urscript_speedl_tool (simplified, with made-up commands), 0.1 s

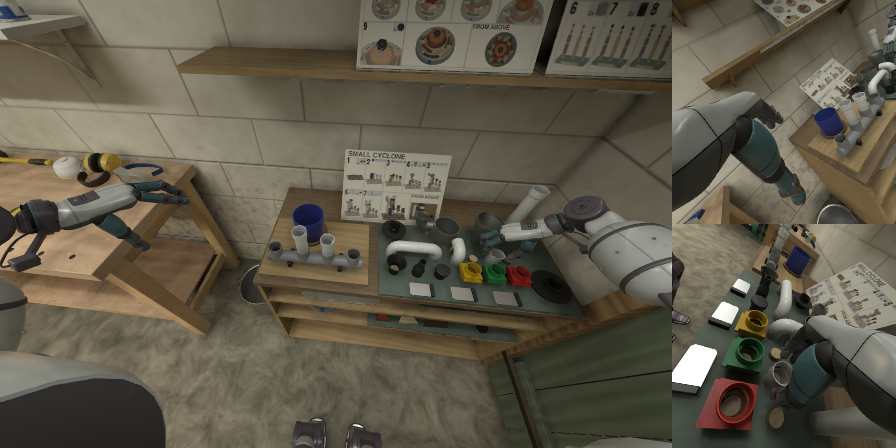R 585 674 448, 0 100 0, -93 0 36, 58, tips 21 19 153, 30 97 155, 6 98 154. L -435 419 372, 24 91 34, -54 41 -74, 119, tips 21 14 152, 30 -130 154, 6 -130 154. Base. Camera 754, 0 75 66, 100 0 0

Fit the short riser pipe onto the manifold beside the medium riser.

right: speedl(in_tool([0.003, 0.005, 0.015, 0.00, 0.00, 0.00]), a=5)
right: rq_move(169)
right: set_thumb([0.001, 0.035, 0.000])
right: set_index([0.000, -0.037, 0.000])
right: set_middle([0.000, -0.032, 0.000])
left: speedl(in_tool([0.000, 0.000, 0.000, 0.00, 0.00, 0.00]), a=5)
left: rq_move(0)
left: set_thumb([0.000, 0.000, 0.000])
left: set_index([0.000, 0.000, 0.000])
left: set_middle([0.000, 0.000, 0.000])
set_base([0.000, 0.000, 0.00])
